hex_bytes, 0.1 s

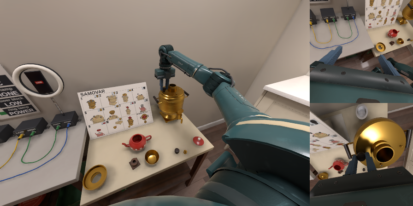R 58 303 585, 0 100 0, 93 0 37, 25. L -492 254 21, 11 69 71, 99 0 -16, 110. Base. Camera 570, 0 58 81, 100 0 0

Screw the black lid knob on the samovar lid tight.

8008008008037F8AD4D3B800800800800800800000800800800
